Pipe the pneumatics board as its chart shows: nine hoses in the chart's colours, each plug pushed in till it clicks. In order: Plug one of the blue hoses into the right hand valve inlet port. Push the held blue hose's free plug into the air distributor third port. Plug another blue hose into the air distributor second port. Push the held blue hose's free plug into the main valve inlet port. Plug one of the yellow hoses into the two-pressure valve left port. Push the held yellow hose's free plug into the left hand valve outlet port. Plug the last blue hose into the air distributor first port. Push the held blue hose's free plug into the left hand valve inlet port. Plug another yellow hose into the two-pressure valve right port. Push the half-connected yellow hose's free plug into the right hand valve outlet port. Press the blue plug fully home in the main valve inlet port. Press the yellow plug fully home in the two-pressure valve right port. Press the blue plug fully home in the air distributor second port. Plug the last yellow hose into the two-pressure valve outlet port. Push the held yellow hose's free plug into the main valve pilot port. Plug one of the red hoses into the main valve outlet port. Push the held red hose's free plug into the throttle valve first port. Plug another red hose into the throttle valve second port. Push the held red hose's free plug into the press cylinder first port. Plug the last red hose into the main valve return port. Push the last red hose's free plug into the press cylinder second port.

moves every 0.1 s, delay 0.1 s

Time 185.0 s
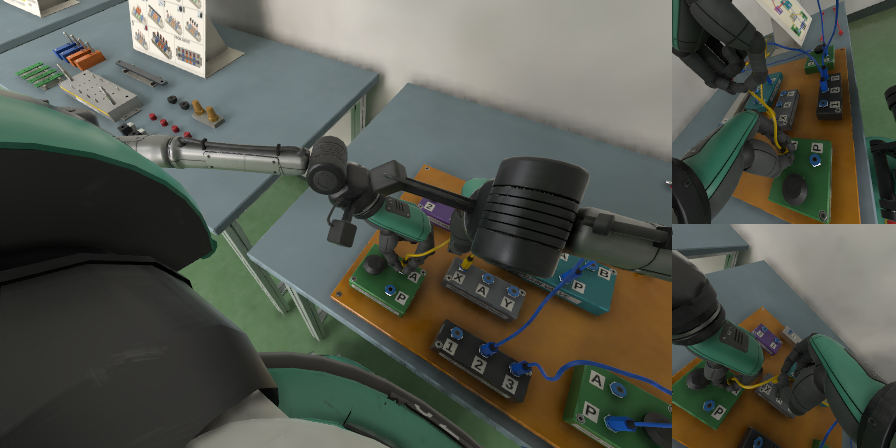C556 R536589304501600500545499589000t518539607i519553608m507544566r490542560l479541554e602544244 L522612304506597477400507503001t516462624i523449625m506441625r490457556l478458551e411556320 E535552

L500499500
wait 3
L500499500
hold
hold
Lt500493498i499503499m500505498
Lt500499500i500501500m500501500
L499500500t500501500i500499500m500499500
Lt500501500i500498500m500498500
Lt500502500i500498500m500498500
L500500500t500503500i500497500m500497500
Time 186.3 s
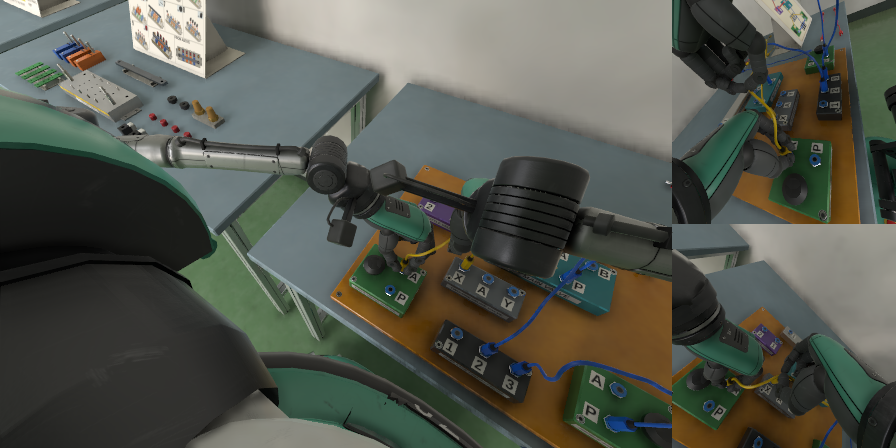C556 R536589304501600500545499589000t518539607i519553608m507544566r490542560l479541554e602544244 L522612304506597477400507503006t516464624i524447625m506439626r490457556l478458551e411555320 E535552

Lt500508500i500487501m500492500r500500503l500501503
Lt499510500i500483500m500489499r500501504
Li500484499m500494500r500502507l501502506
Li500494499m501499500
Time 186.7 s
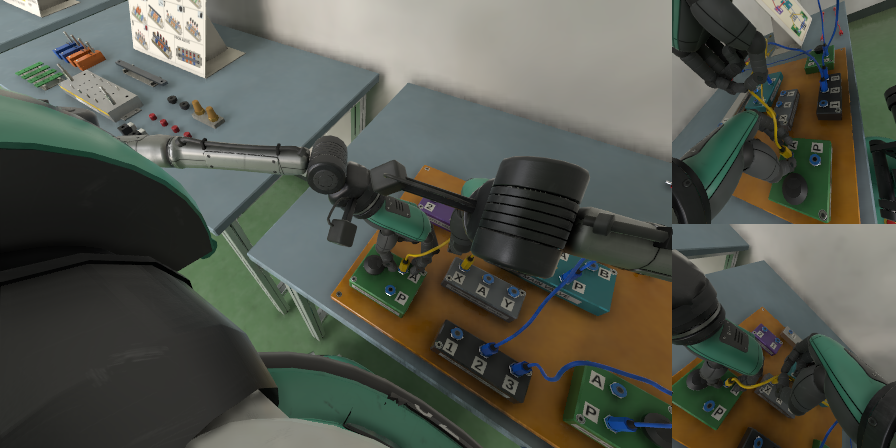C556 R536589304501600500545499589000t518539607i519553608m507544566r490542560l479541554e602544244 L522612304506597477400507503025t515472624i524434626m506430625r490458559l478459554e411556320 E535552

L500498500r500500503l500500503
L501493502r500500502l500500502
L501488504r500500502
L501491503
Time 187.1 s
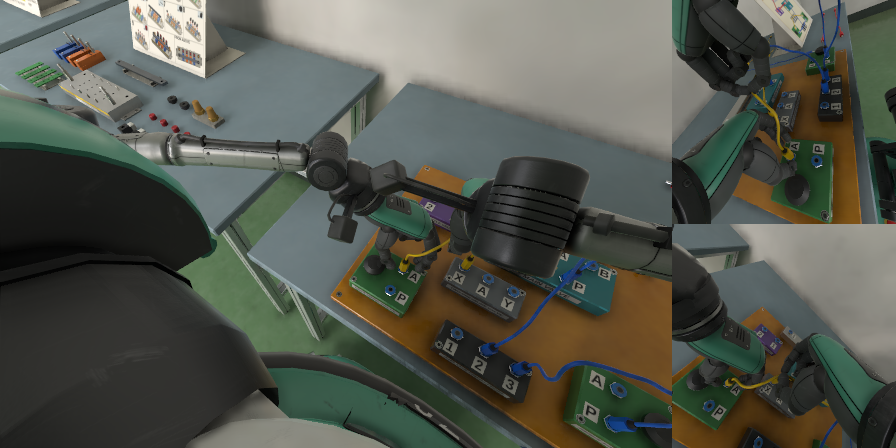C556 R536589304501600500545499589000t518539607i519553608m507544566r490542560l479541554e602544244 L522610305506597477400507503029t515475624i524430625m507431625r490459564l478460558e411555321 E535552

Ll501500501
Lr500501501
hold
Lt500497500i500501501m500503500
Lt500495500i500503501m500505500
Li500504500m500505500
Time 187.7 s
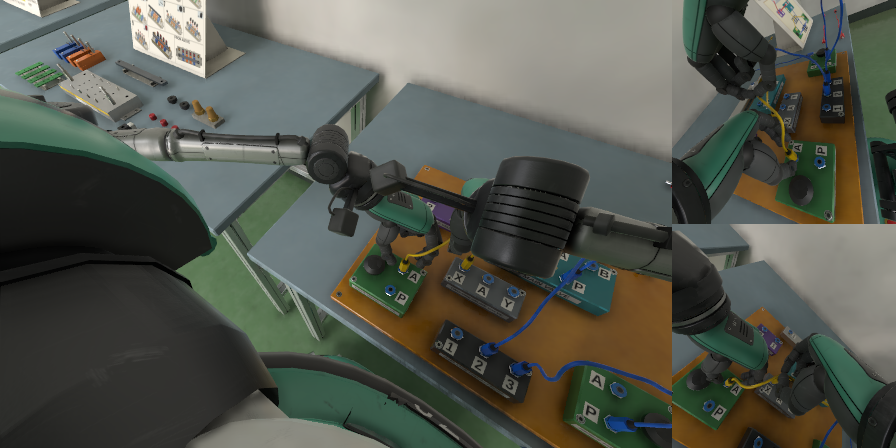C556 R536589304501600500545499589000t518539607i519553608m507544566r490542560l479541554e602544244 L522608305506597477400507503029t515475624i524431625m507431625r490460566l479461559e411555321 E535552

Lt500496500i500506500m500505500
Lt500496500i500506500m500505500
Lt500496500i500505500m500505500
Lt500496500i500506500m500505500
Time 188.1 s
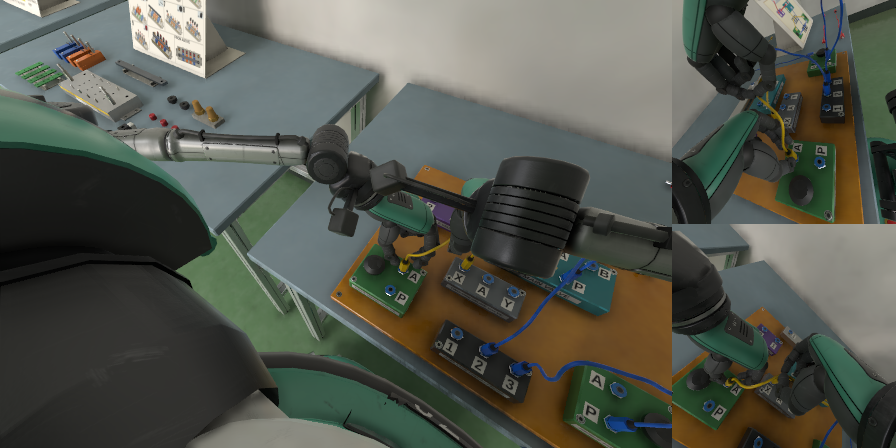C556 R536589304501600500545499589000t518539607i519553608m507544566r490542560l479541554e602544244 L522608305506597477400507503017t515469624i524437626m507438625r490460566l479461559e411555321 E535552

Lt500496500i500506500m500506500
Lt500496500i500506500m500506500
Lt500501500i500507500m500501500
Lt500498500i500504500m499502499
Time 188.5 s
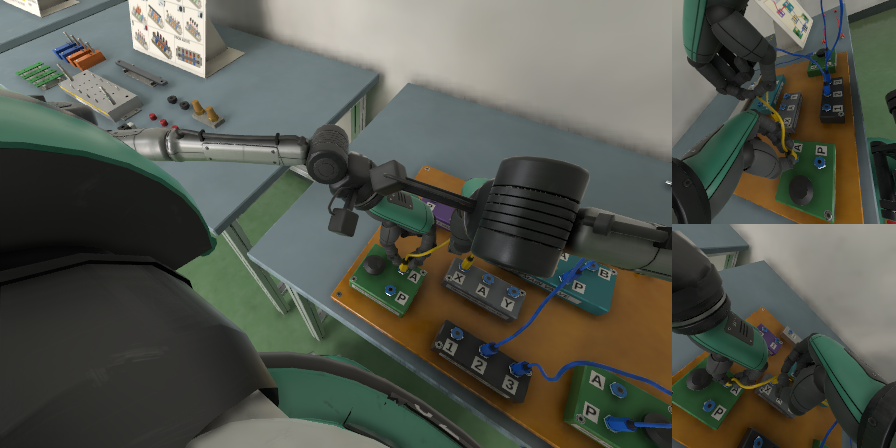C556 R536589304501600500545499589000t518539607i519553608m507544566r490542560l479541554e602544244 L522608306506597477400507503008t515466625i524444626m507443626r490460566l479461559e411555321 E535552

Lt500491497i499503498m499505497r500500499
Lt501484495i498504497m499508496r500500497l500500497
Lt501486495m500507497
Lm500507497r500500497
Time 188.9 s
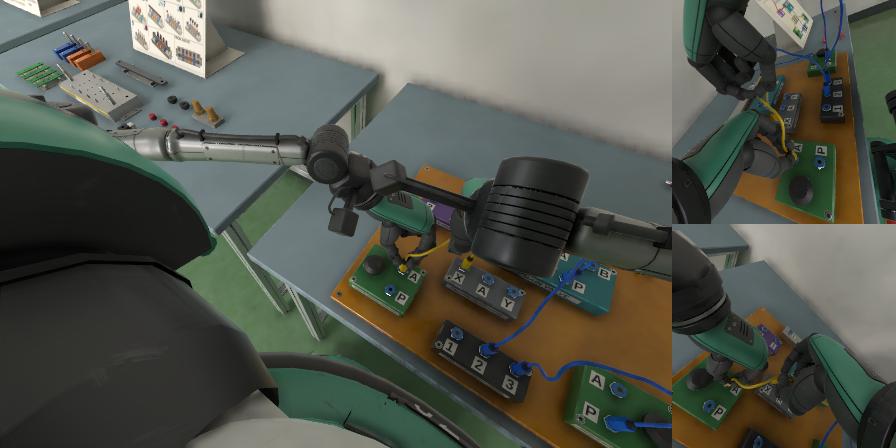C556 R536589304501600500545499589000t518539607i519553608m507544566r490542560l479541554e602544244 L522608305506597477400507503004t515465624i523447625m506444625r490460565l479461558e411555321 E535552

Lt500488496r500500497l501499498
Lt499494498i500502499m500506498l501499498
Lr500499497l500500498
Ll500500499
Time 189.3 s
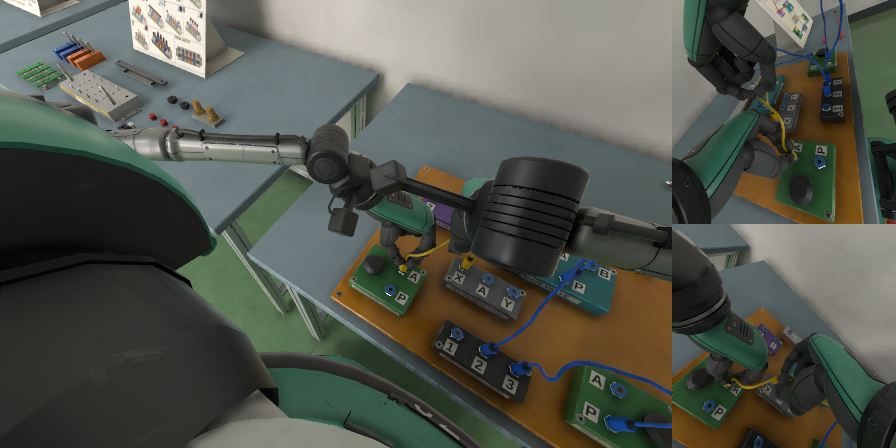C556 R536589304501600500545499589000t518539607i519553608m507544566r490542560l479541554e602544244 L522608306506597477400507503003t516464624i523447625m507444626r491460561l479460555e411555321 E535552

Li500501500r499499499
L499504499t499493498
L499507499
L499509500
L499511500t498491497i499502499m499506497r500499500
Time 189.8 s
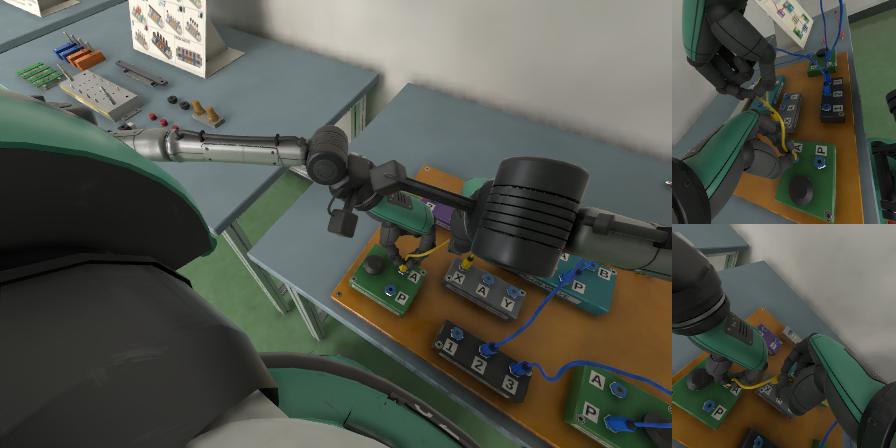C556 R536589304501600500545499589000t518539607i519553608m507544566r490542560l479541554e602544244 L522608306507597477400507503004t516464624i524447625m507444626r490459560l479460554e411555321 E535552

Lt500490497i499503499
Lt500488497i499504499
Lt500487496m499507497r500499499l500500499
Lt500486495i499505498
Lt500489497i499504499m500505498
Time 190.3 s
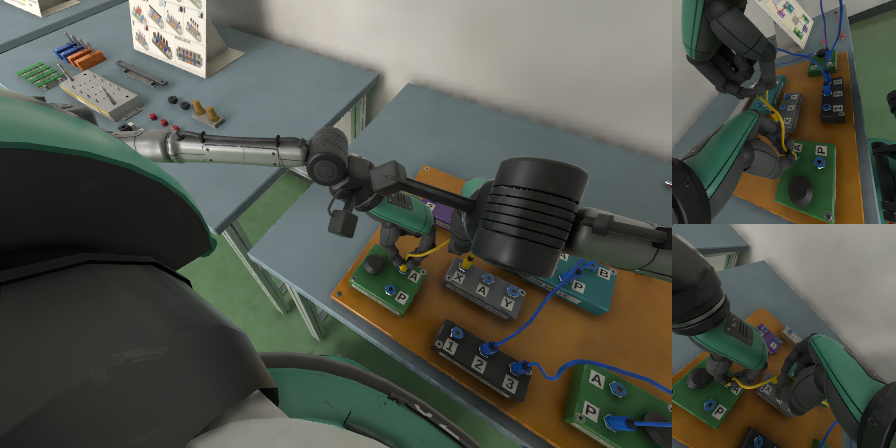C556 R536589304501600500545499589000t518539607i519553608m507544566r490542560l479541554e602544244 L523609306507597477400508503003t517465624i524447625m506445625r490458559l478460553e411555321 E535552

R501501501t500499499i500503499m500500502r500499501l500500502 L499505500t500496499i500501499m500502499
Rt499489500i498513500m500501504r499500502 L499501500t500501500i500499500m501499500r500501501l500500501
Rt499484499i498517500m500500504r500498506l501498503 Lt500502500i500499500m500499500
R500500500t499483501i498517500r500499505l501498503 Lt500503500i500498500m500498500
Rm499500504r500499503l500498503 L499501499t500503500i500497500m500497500
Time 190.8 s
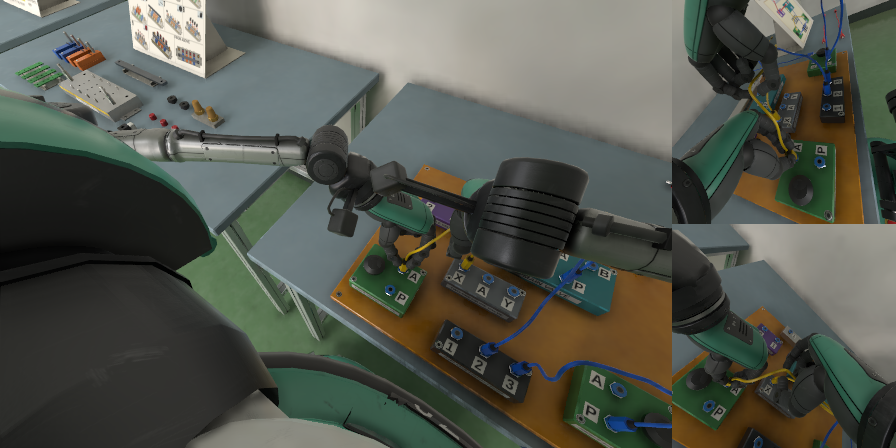C556 R536589304501600500545499589009t517530607i518564608m507544570r490541562l479540556e602544244 L522608305506597477400507503006t517466624i524446625m506444625r490459559l478460554e411555321 E535552

Rt500495500r500500502l500500502 Lt499506500i500492500m500493500r500500501l501500501
Rr500500501 Lt499509500i500485500m500487499r500500502l501501502
Rl500501501 Lt499506500i499484500m500489500l501501504
L500500500t499503500i500492501m500494500r500500502l500501504
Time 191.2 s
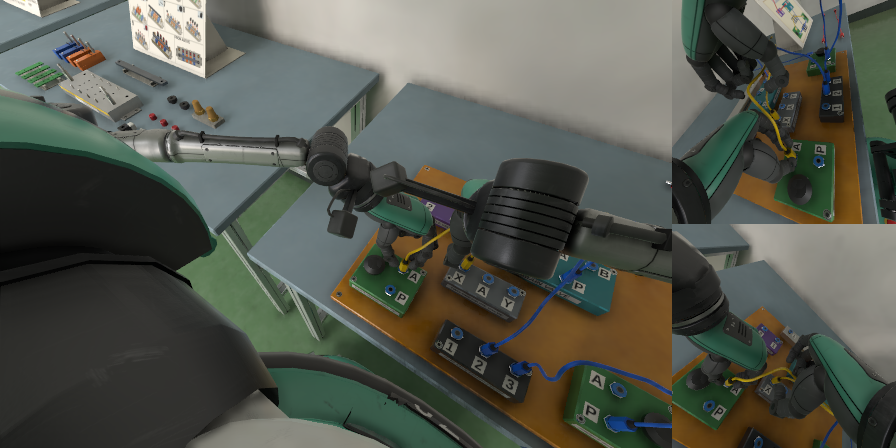C556 R536589304501600500545499589024t517520607i517574607m506544574r490540566l479539559e602544244 L522609305506597477400507503020t516472624i524438625m506436625r490459561l479460555e411555321 E535552

Li500499501m500499501r500500502l500500502
R500499500t500503500i500497500 Lt499501500i500501500r500500502l500500502
R500493500t501509500i501492500 L500498501r500500502
R499485500i501494500 L500495503r500500502
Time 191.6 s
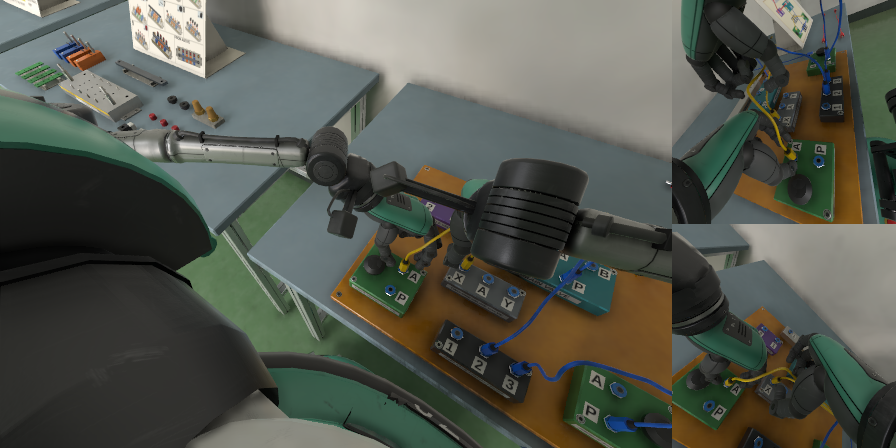C556 R536589304501600500545499589023t517520606i517573607m506544574r490540566l479539559e602544244 L522609305506597477400507503030t515475624i524431625m506430625r490459563l479461559e411555321 E535552

R499474500t500502499i500499499r500500499l500500499 L499492506
R499465499t499497500i500499500r499500500l501500500e500483504 L496490510i500500501r500501501
R499459499t500499500i500496501r499500500e501479504 L491489514r500501501
R499456500500500501500t500502500i500496501r500500501l500500501e499472504 L487489518
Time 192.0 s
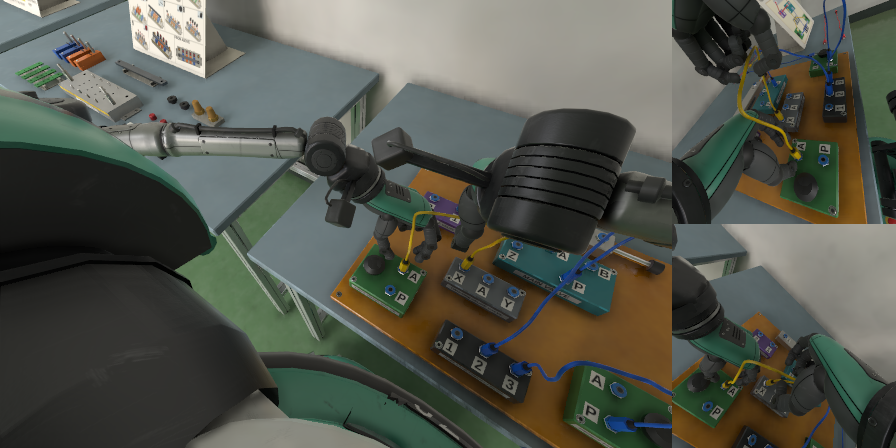C556 R536579304501600501546499589015t517526606i517569607m506544574r490540566l479539559e602539245 L521606308506597477400507503031t515476624i524430625m506430626r490459565l479461560e410553321 E535552

R499455500t501504500i501495500e500458501 L483490521
R501457499500501500500t500504500e501456497 L480491523
R509470498500503500500e503472492 L478492524
R520484496500506500500t500503500i500499500e507482485 L479491523
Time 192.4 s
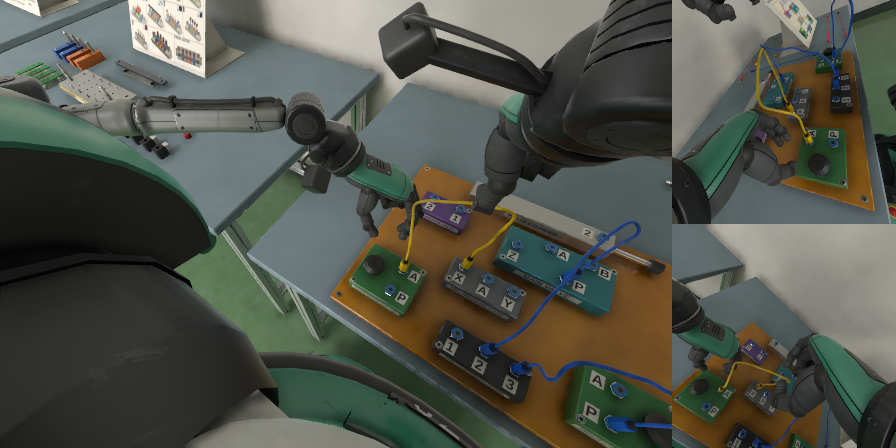C556 R536560304501600501546499589010t517529606i518564608m506544574r490540567l478539560e602523245 L514602317506597477400507503030t515476624i524430626m506430626r490460566l479461560e405545319 E535552

R533503493499511500500t500500499i500498499r500500499l500500499e514491477 L481489521
R543517491499514500500t500499500i499499500l501500500e517502472 L483486518
R547523490500515500500t500499500i500498500e518511469 L487480513
R547523490500516500500t501503499i501497499m500500499r500500498l500500499e516512469 L490474507
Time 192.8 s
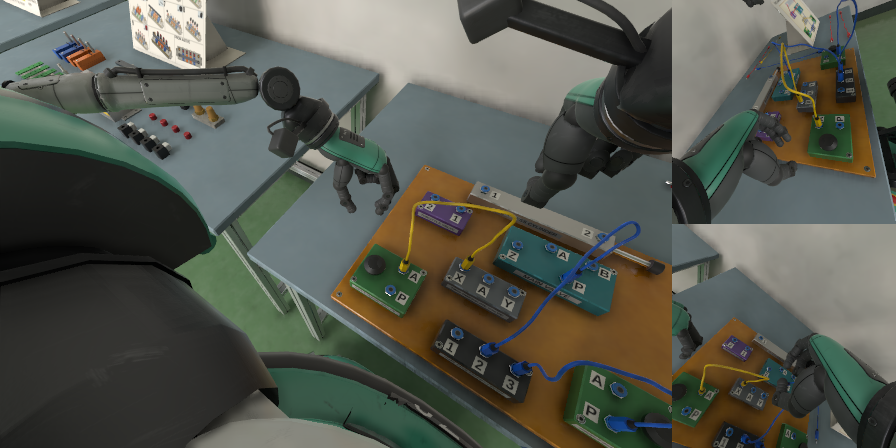C556 R549560301501600500559499581008t517530606i518562607m506544574r490540566l478539559e607520236 L506597327506597477400507503030t515476624i524430626m506430626r490460566l479461560e400537316 E535552

R547523490500516500500t500501500i500499500m500500501r500501500l500499500 L492471502
R547523490500516499500t500501500i499501500r500500501l500500501 L493469500
R547524490500516499500i499502501r500500501l500500501 L494468500
R547523490500515499500i500501500 L494468501
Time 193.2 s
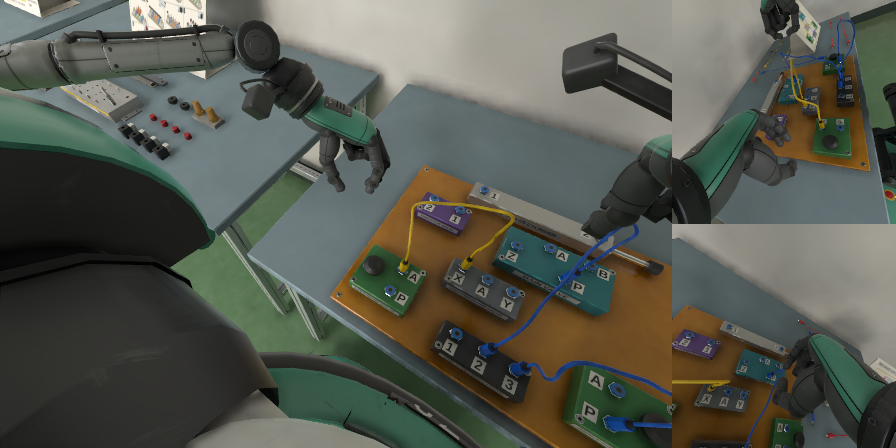C556 R570571297501600500576500565006t518532606i518561608m506544574r490541566l479539560e614526222 L502585329506597478400507503030t515476624i524430626m506430626r490460566l479461560e397530313 E535552

R546523490500515500500 L494470504500499499500
R546523490500516500500e504506476 L494472508500497498500
R547523490500516499500 L493474514501494498500
R547522491500515499500 L493477520501492497500
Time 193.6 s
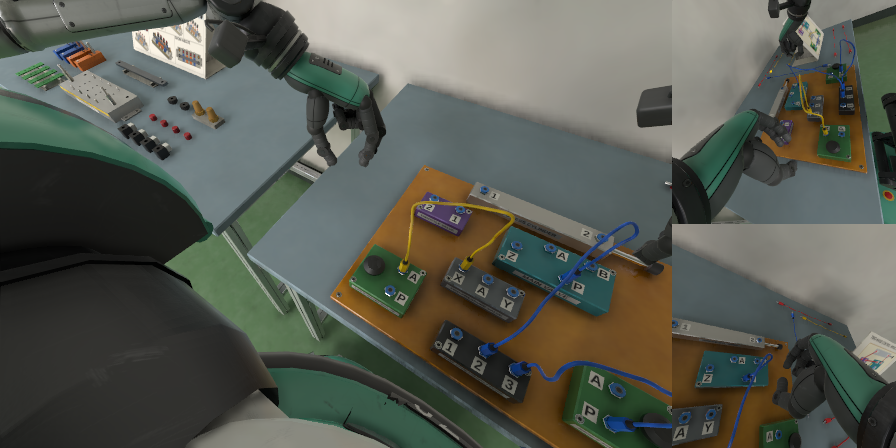C556 R590581292500600500589500545007t517532606i518562608m506544574r490540566l478539560e616530210 L499571331508597478400508501030t515476624i524430626m506430626r490460566l479461560e395525310 E535552

R546523490499515500500 L493478523501490496500
R546523490500516500500 L493478524502490496500
R547522490500516499500 L493478524502490496500
R547522490500515499500 L493479524502490496500
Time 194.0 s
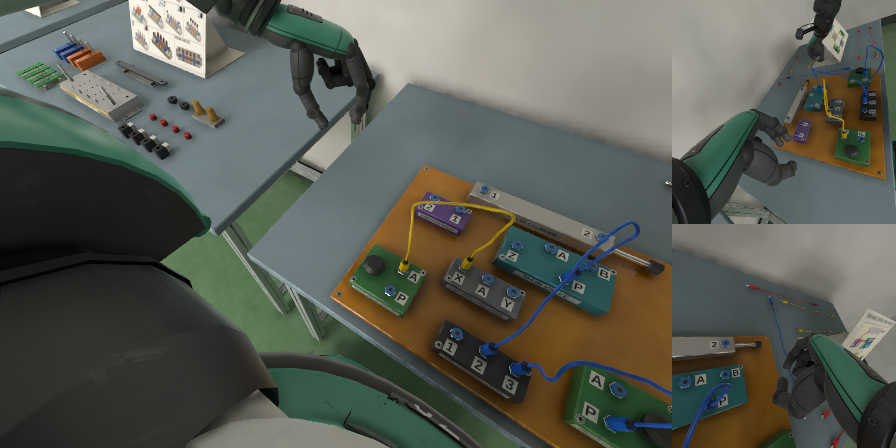C556 R610591288500600499597500523007t517532606i518562608m506544574r490540566l478539560e616534202 L497561340516597482402514487030t515476624i524430626m506430626r490460566l479461560e393520306 E535552

R546523490500515499500 L493479524502490495500
R546523490500516499500 L493479523502490495500e497500495
R546522490500516500500 L493480522502490496500e498502497
R544521491500515500500 L494482520502491497500e499499498
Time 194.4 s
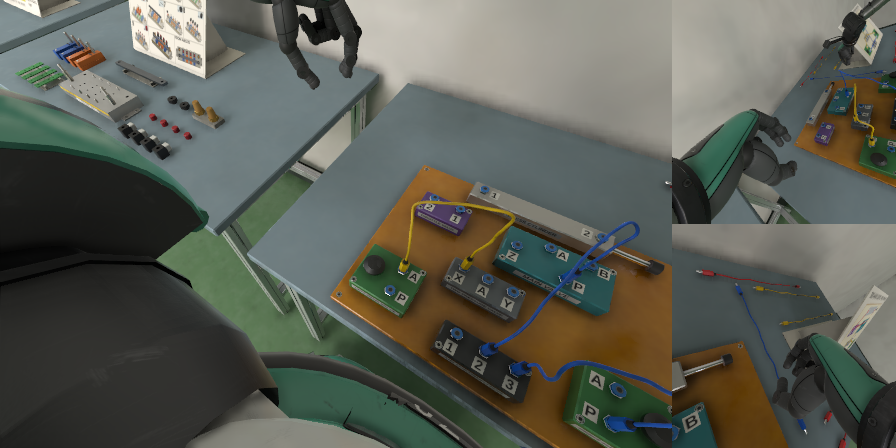C556 R631601284501600498600499499007t517532606i518562608m506544574r490540566l478539560e616537200 L494552351525596488406521473030t515476624i524430626m506430626r490460566l479461560e391519303 E535552

R536518493500512499500 L496487515501494498500e500497499
R526513495501508499500 L498491510501496498500e500497499
R513506497501504499500 Le499501499
L499498501
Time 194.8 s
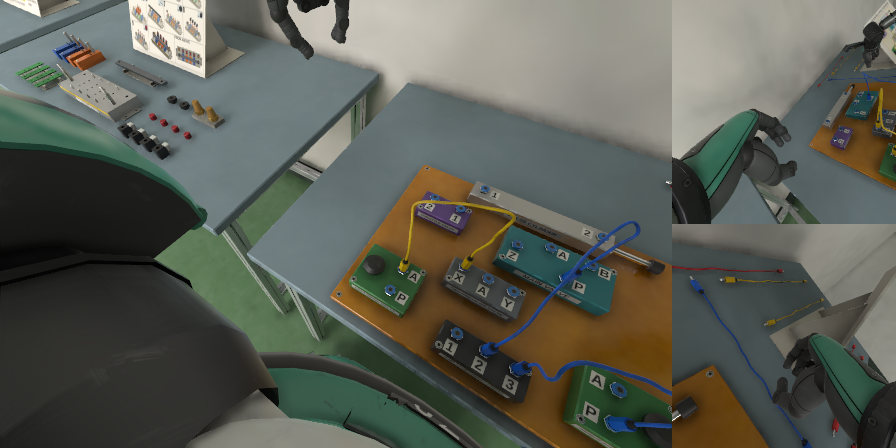C556 R647609280500600498598500481007t517532606i518562608m506544574r490540566l478539560e616539202 L492546358530595492410525464030t515476624i524430626m506430626r490460566l479461560e391518303 E535552

hold
hold
hold
hold
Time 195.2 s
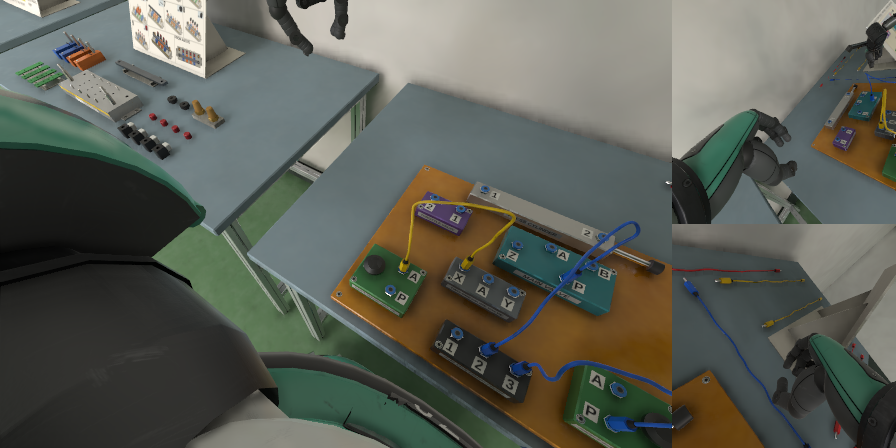C556 R648609280501600499598499480007t517532606i518562608m506544574r490540566l478539560e616540202 L492546359530595493410526464030t515476624i524430626m506430626r490460566l479461560e391518303 E535552

hold
L500500499
hold
L500500500
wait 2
R501511500
R501524501
R501535501499501500500
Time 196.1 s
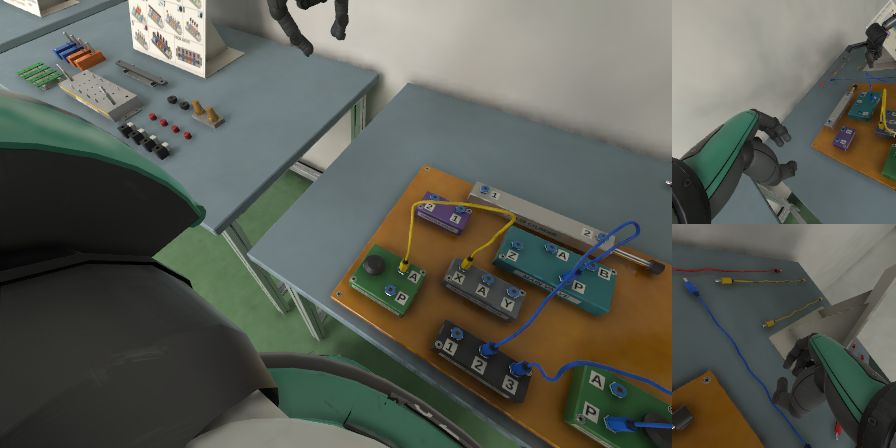C556 R648611280501600499598499481007t517532606i518562608m506544574r490540566l478539560e616540203 L492546359530595493410526464030t515476624i524430626m506430626r490460566l479461560e391518303 E535552

R502539501
R501534500e497510510
R501524499
R501514499
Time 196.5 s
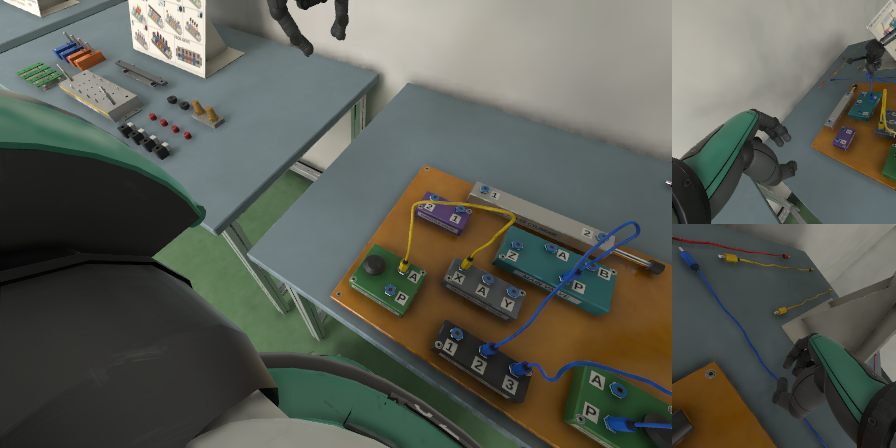C556 R648627281500600498598499480007t517532606i518562608m506544574r490540566l478539560e615546207 L492546359530595493410526464030t515476624i524430626m506430626r490460566l479461560e391518303 E535552

R499510499
R500504500
hold
hold
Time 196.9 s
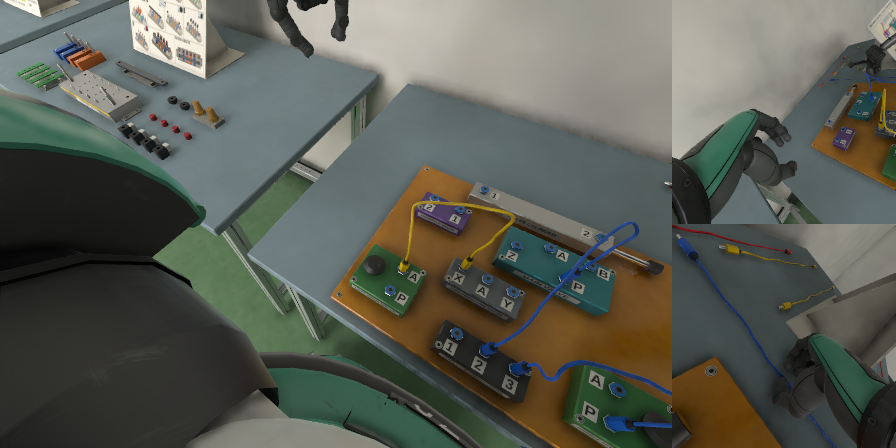C556 R649631281501600498598499480006t517532606i518562607m506544574r490540566l478539560e614548209 L492546359530595493410526464030t515476624i524430626m506430626r490460566l479461560e391519303 E535552

Rt500502500i500498501
Rt500505500i500496501 L501500500
hold
Ri500496501
Ri500496501
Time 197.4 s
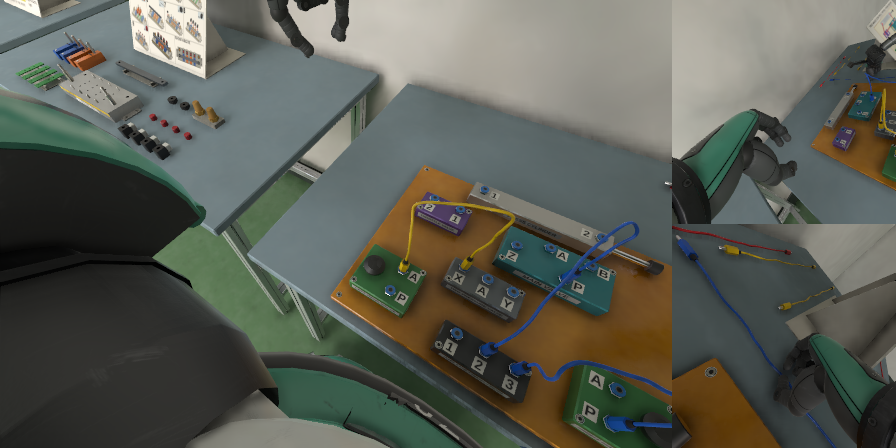C556 R649631281501600498598499480001t517536606i518559607m506544574r490540566l478539560e614548208 L492546359530595493410526464030t515476624i524430626m506430626r490460566l479461560e391519303 E535552

Rt500501500i500496500
Rt500501500i500496500
Rt500502500i500496500
Rt500502501i500496501
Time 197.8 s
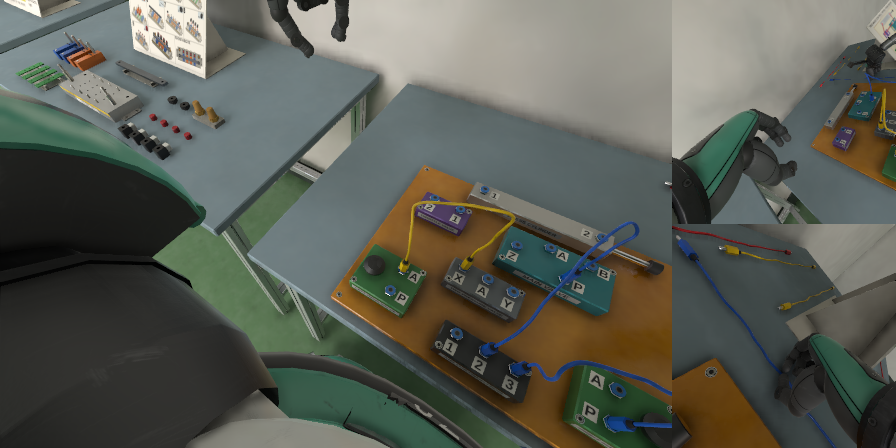C556 R649631281501600498598499480000t517537606i519555607m506544574r490540566l478539560e614547208 L492546359530595493410526464030t515476624i524430626m506430626r490460566l479461560e391519303 E535552

Rt500503501i500496501
Rt500503500i500496500
Rt500504500i500496500
Ri501495499
Rt500501499i500498499
Rt501504497i501496497m500500498r500500498l501500498
Rt501507496i501493496m500500497r500500497
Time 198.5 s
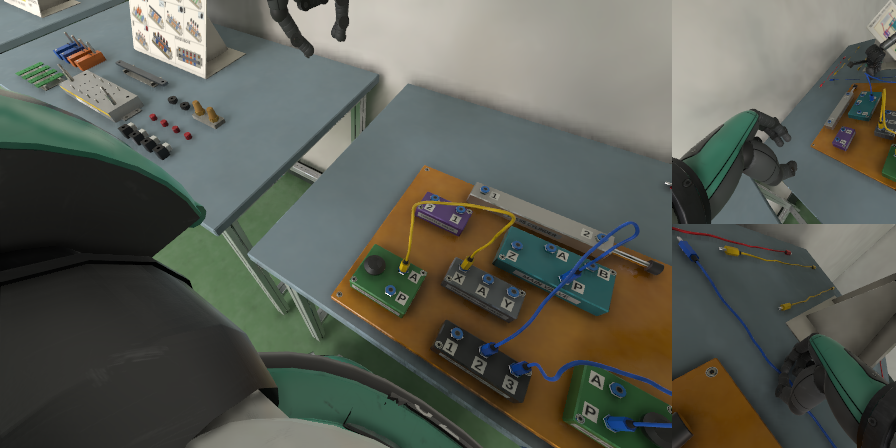C556 R649631281501600498598499480000t517539607i519553608m506544574r490540566l478539560e614547208 L492546359530595493410526464030t515476624i524430626m506430626r490460566l479461560e391519303 E535552

Rm500500497r500500497l501500497
Rm500500497r500500497l501500497
Rm500500497r500500497
R499502500m500500497r500500497l501500498
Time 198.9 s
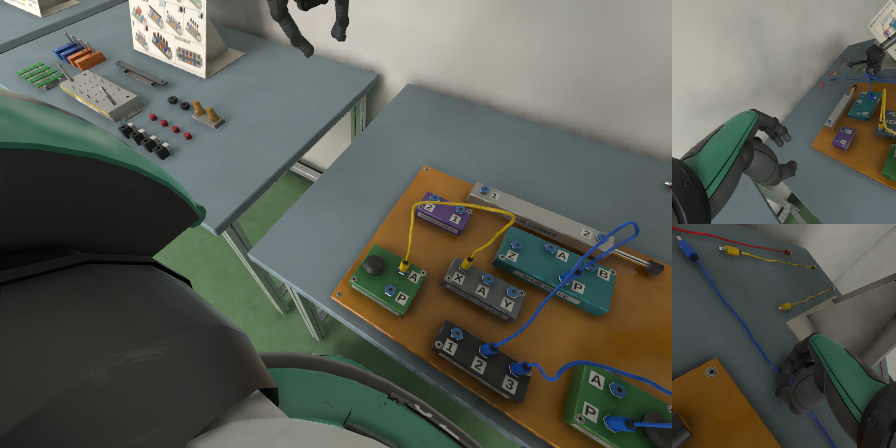C556 R649631281501600498598499480000t517539607i519553608m506544571r490540563l479539557e614547208 L492546359530595493410526464030t515476624i524430626m506430626r490460566l479461560e391519303 E535552

R499501500m500500497r500500497l500500498
R499498500m500500497l500500498
R499494499m500500497r500501497l500500498
R500488499m500500497l500501498
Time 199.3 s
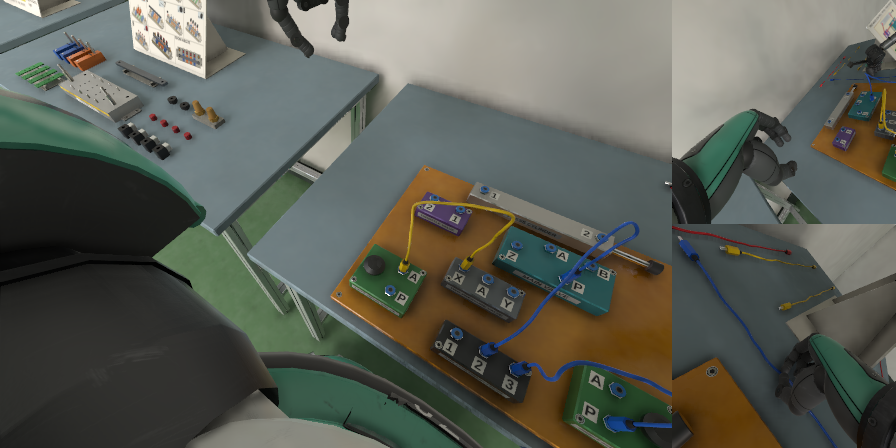C556 R648631281501600498598499480000t517539607i519552608m506544567r490540559l479539554e614547208 L492546359530595493410526464030t515476624i524430626m506430626r490460566l479461560e391519303 E535552

R500481500m500500497
R499474501500498500500m500501498r499501499l500501499
R498465500501496500500m500501498r499501499l500501499
R498457500501495500500e504482485
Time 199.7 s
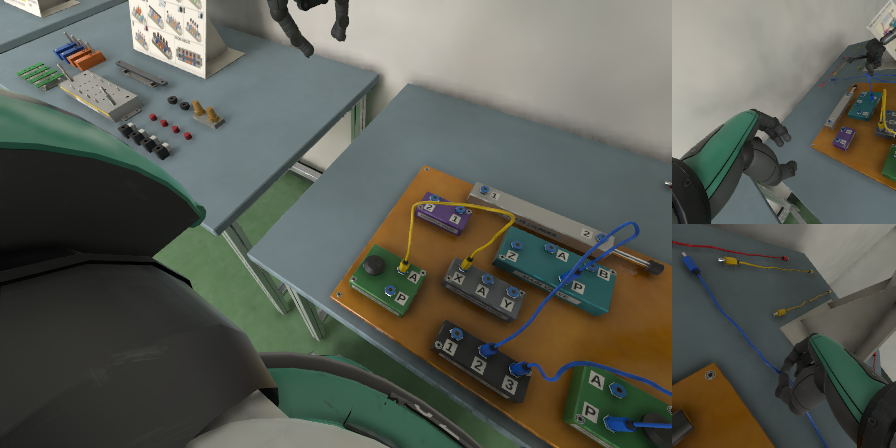C556 R648623281501600498598499481000t517539607i519552608m506544564r490541557l479540552e615545206 L492546359530595493410526464030t515476624i524430626m506430626r490460566l479461560e391519303 E535552

R497452500501494500500r500501499l500501499e503481485
R496449501501492500500e502482484
R496447500501492499500r500502499
R495448500501492500500
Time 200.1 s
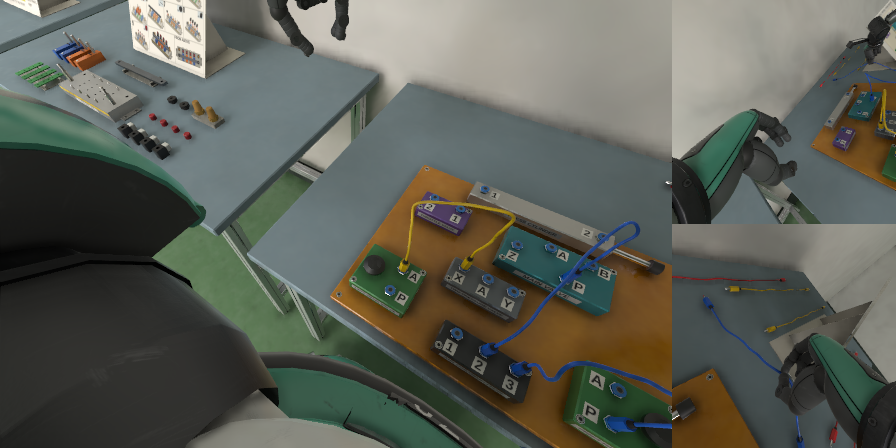C556 R647602281502600500600498490000t517539607i519552608m506545562r490542556l478541551e616537198 L492546358530595493410526464030t515476624i524430626m506430626r490460566l479461560e391518303 E535552

R496448501502492500500
R496448501502492500500
R496448500501492500500
R496448500501492499500e499486494
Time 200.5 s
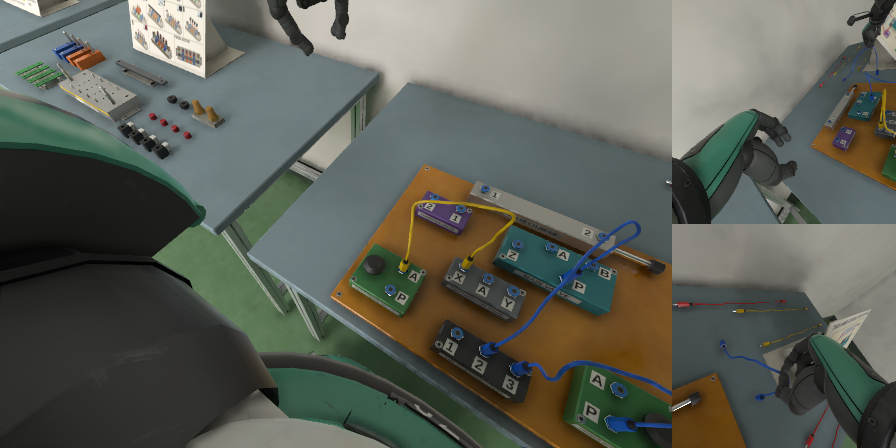C556 R645579281502600503600498502000t517539607i519552608m506545562r490543556l478541551e616531193 L492546358530595493410526464030t515476624i524430626m506430626r490460566l479461560e391518303 E535552

R496448501502492499500e499486495
R495448501502492500500e499488498
R495450500502491500500e499488498
R493454501502489499500
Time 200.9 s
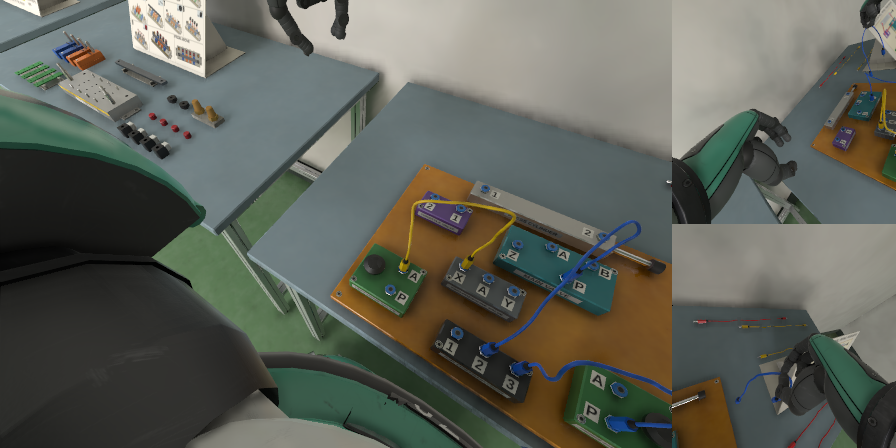C556 R644556282503600505599497514000t517539607i519552608m506545562r490543556l478541551e615525190 L492546358530595493410526464030t515476624i524430626m506430626r490460566l479461560e391518303 E535552

R488462501503486499500
R484468502504484499500
R483471502504483498500
R482472503504482498500
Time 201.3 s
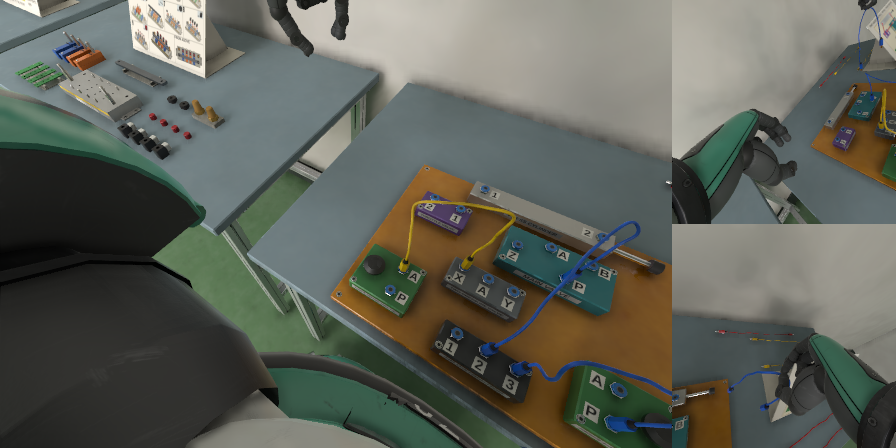C556 R639539282503599510594494533000t517539607i519552608m506545562r490543556l478541551e615522188 L492546358530595493410526464030t515476624i524430626m506430626r490460566l479461560e391518303 E535552

R482473503504482499500
R482473502504482499500
R482472502504482499500
R483472502504482499500
